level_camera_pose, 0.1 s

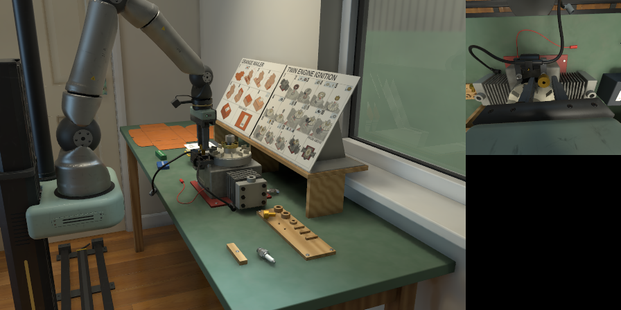R -100 371 1360, 0 100 0, -42 0 91, 34. Base. Camera 539, 0 29 96, 100 0 0
R475593590500600500458500591034 B500500500

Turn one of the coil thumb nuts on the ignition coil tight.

R475593590500600500419501559034
